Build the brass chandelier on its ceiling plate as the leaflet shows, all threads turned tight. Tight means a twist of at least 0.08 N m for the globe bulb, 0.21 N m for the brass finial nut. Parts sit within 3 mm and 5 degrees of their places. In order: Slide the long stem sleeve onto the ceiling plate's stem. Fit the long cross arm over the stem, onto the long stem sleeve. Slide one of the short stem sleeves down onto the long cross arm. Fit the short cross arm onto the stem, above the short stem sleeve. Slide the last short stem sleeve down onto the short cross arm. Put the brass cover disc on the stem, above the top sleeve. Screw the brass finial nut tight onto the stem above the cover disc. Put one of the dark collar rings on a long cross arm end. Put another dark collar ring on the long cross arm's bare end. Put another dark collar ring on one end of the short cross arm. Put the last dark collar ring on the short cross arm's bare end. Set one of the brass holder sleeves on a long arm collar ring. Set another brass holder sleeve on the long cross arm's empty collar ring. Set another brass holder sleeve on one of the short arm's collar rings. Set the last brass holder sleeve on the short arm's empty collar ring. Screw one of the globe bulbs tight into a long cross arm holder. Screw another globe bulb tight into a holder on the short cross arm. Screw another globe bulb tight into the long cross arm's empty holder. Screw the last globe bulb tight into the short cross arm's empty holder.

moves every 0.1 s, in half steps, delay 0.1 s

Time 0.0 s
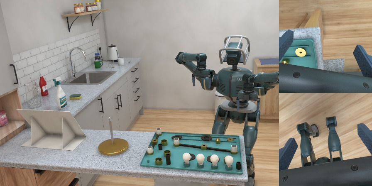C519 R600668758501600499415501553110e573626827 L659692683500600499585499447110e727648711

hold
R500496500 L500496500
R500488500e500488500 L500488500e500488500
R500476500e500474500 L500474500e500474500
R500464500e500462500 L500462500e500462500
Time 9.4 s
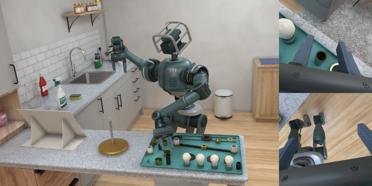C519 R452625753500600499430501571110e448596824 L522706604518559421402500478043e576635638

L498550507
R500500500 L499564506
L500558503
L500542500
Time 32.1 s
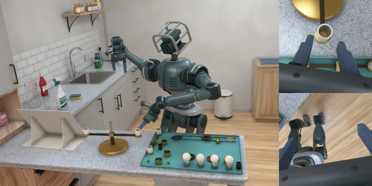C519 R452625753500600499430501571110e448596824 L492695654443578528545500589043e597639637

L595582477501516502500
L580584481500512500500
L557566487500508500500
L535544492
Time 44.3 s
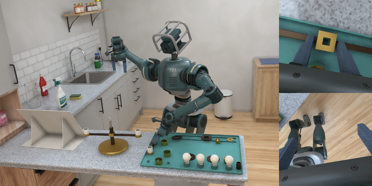C519 R452625753500600499430501571110e448596824 L505727670449585515528500596033e592642637

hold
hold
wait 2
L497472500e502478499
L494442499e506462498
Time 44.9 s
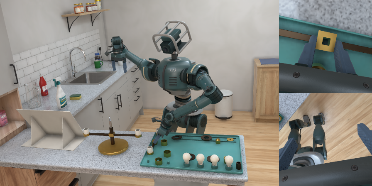C519 R452625753500600499430501571110e448596824 L505727670449585515528500596031e592640637

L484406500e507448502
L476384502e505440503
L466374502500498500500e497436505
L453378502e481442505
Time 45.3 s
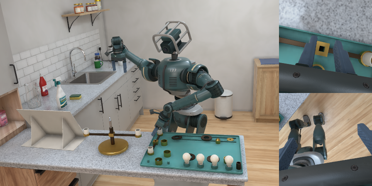C519 R452625753500600499430501571110e448596824 L501706670448585514527500596022e593628638

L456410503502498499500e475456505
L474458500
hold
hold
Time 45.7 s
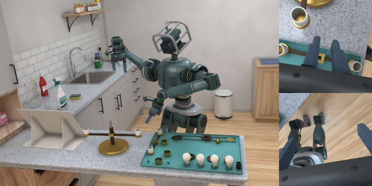C519 R452625753500600499430501571110e448596824 L494691670449585514526500597021e590623638

L514518499500500500529
L527542496500502500500
L541580493498504501500
L545602492497504500500
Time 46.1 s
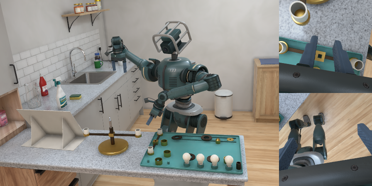C519 R452625753500600499430501571110e448596824 L497697669449585514527500596038e593627638

L542590494497504500500e519538498
L532560495e516524500
L519530498
L510514500
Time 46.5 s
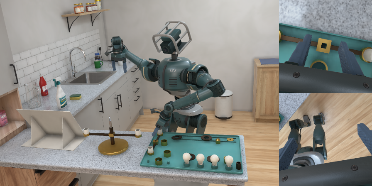C519 R452625753500600499430501571110e448596824 L505713668449585514529501596050e597633638

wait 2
L500500500
hold
L500504500
L500524500502500499500
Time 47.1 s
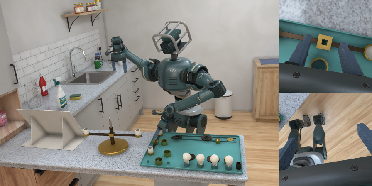C519 R452625753500600499430501571110e448596824 L506714668449585514529501596050e597634638

L500544503503502500500
L501552502
L501546502
L500532500
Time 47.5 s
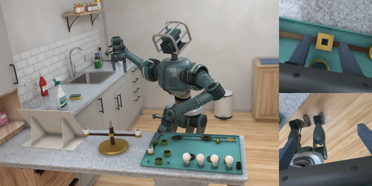C519 R452625753500600499430501571110e448596824 L506723669450585516530500595050e594639637

L498520501
hold
L500502500
hold
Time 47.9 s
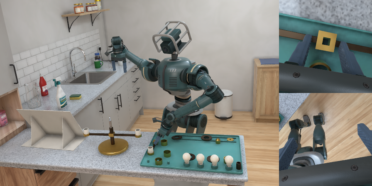C519 R452625753500600499430501571110e448596824 L506727669449585516530500595050e594641637

L500500500500500500471
hold
hold
hold
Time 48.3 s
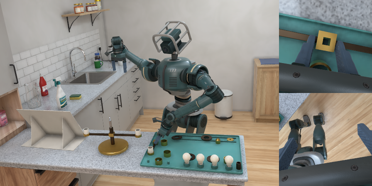C519 R452625753500600499430501571110e448596824 L506727669449585516530500595032e594641637

hold
hold
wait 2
L497472500
L494442499e514480501
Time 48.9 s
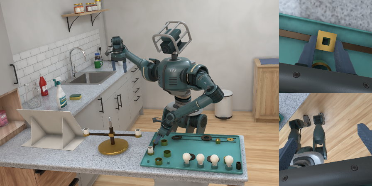C519 R452625753500600499430501571110e448596824 L506725669450585516530500595031e594640637

L483404498500498500500
L474382500
L460370502500498500500
L449374503500496500500
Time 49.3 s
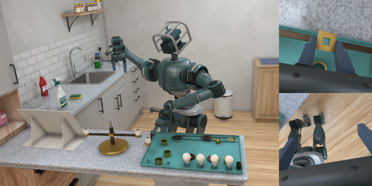C519 R452625753500600499430501571110e448596824 L501703669450585515528499596031e596631638

L434382502e454444504
L422390502501496502500e437444508
L407404504501496502500
L396418503500496500500
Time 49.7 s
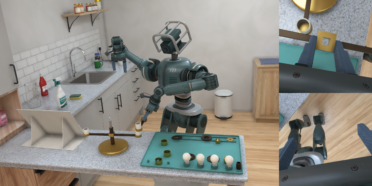C519 R452625753500600499430501571110e448596824 L485680669450585514525499597031e583620639

L383434503500496500500
L376448504
L376466504500496503500
L383480503
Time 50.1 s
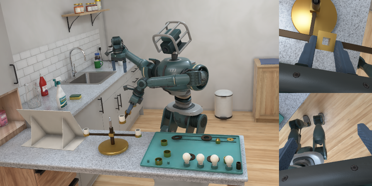C519 R452625753500600499430501571110e448596824 L460669670450586513523498597031e560617645

L409490502
L439496501
L467498498
L487500497
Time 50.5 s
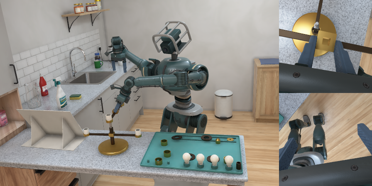C519 R452625753500600499430501571110e448596824 L445668670449585513522499598031e547619651

L497500497
hold
hold
hold
L482502494
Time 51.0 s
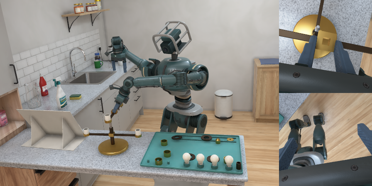C519 R452625753500600499430501571110e448596824 L445668670449585512522499598031e547619651

L464506488500498500500
L459510487
L466510490
L482512494
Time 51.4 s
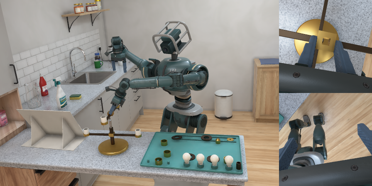C519 R452625753500600499430501571110e448596824 L437670667450586512521499598031e540622655

L495516497
L500524497
L500530500
L501530502
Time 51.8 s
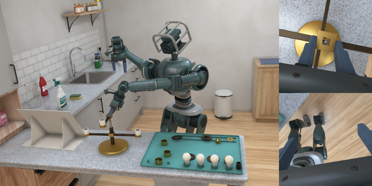C519 R452625753500600499430501571110e448596824 L436675667449585512521499598031e539625655

L501524502
L502520499
L502516499e500500500
L500510500
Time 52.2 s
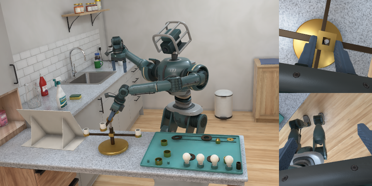C519 R452625753500600499430501571110e448596824 L437680667449585512521499598031e539627655

hold
L500498500
hold
L500500500
L500518500
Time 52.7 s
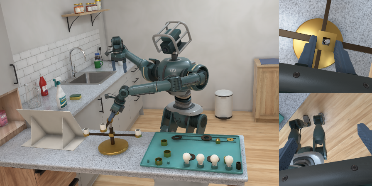C519 R452625753500600499430501571110e448596824 L436681667449585512521499598031e539627655

L500536500
L500542500
L500534500
L500524500
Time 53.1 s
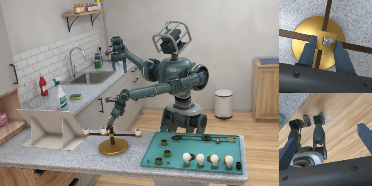C519 R452625753500600499430501571110e448596824 L437689667449585512521499598031e538631655

L500516500
L500508500
hold
hold
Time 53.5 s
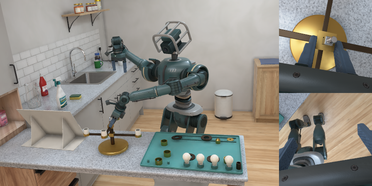C519 R452625753500600499430501571110e448596824 L437691667449585512521499598031e538632655

L500502500500500500514
hold
hold
hold
L507490496
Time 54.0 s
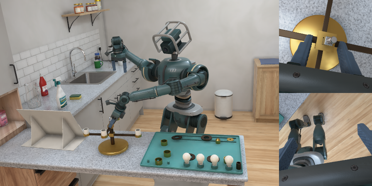C519 R452625753500600499430501571110e448596824 L436691667449585512521499598045e538632655

L521468491
L544452472500498500500
L568452444500496500500
L587460423502494499500
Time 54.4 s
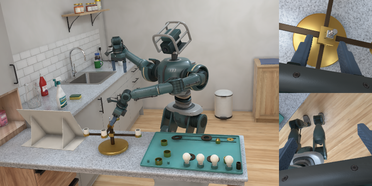C519 R452625753500600499430501571110e448596824 L443684663449585511520499598045e547627649

L599466419502494499500
L606470424500494497497
L611474427500492497500e610482470
L613476430500490497500
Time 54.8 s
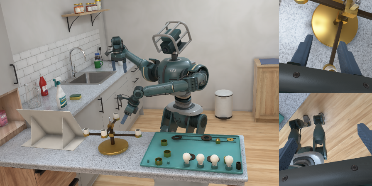C519 R452625753500600499430501571110e448596824 L464677647449586509516499599042e570623640

L615478432500490497500
L615480432500490497500
L615482432500490497500
L616486433500490497500
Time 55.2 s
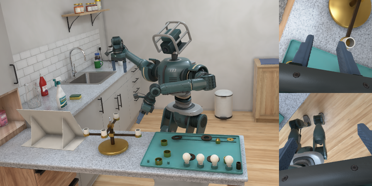C519 R452625753500600499430501571110e448596824 L488673632449586505508499600042e593623638

L617486435500490497500e602510514
L619488433499488498500e596512519
L618492436499488498500e590514524
L618494436500488497500
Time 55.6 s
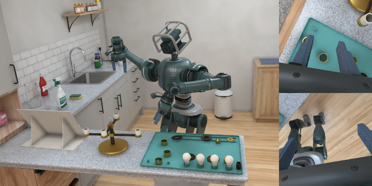C519 R452625753500600499430501571110e448596824 L513670619450587500499499600042e614626642

L620496438500488497500
L620500438500486500500
L619504441500486500500
L621508442499488498500
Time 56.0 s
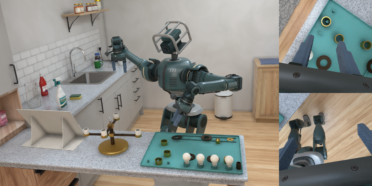C519 R452625753500600499430501571110e448596824 L538669606450587496490499599042e629632649

L619510443499488498500
L620516445500488500500
L622522447500488500500
L621530449499488498500
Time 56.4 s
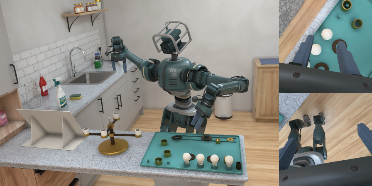C519 R452625753500600499430501571110e448596824 L564672594451587492481499598042e639637656

L618538455499488498500
L615548460500490500500
L611560465500490500500
L605574471498490501500e515516519
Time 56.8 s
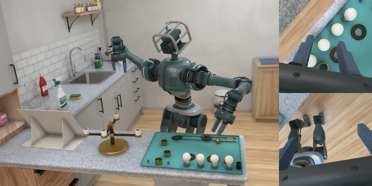C519 R452625753500600499430501571110e448596824 L589681585452587488474499597042e644640661

L596586481497490500500e514518517
L580598494499492498500e511514514
L561606505500492500500e509512514
L543596511500494500500e506508508
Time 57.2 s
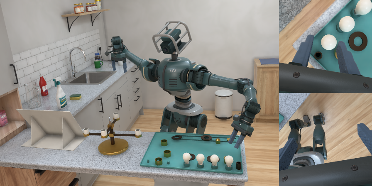C519 R452625753500600499430501571110e448596824 L607700582453587485468499595042e646643664

L526570510497496500500
L515542509499496498500
L505520503500498500500
L501508502
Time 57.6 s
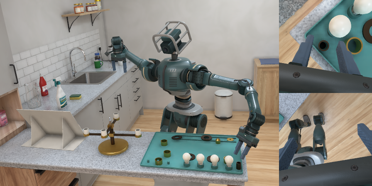C519 R452625753500600499430501571110e448596824 L612713584453587483465500594042e647643665

hold
hold
hold
L497522500500486500500
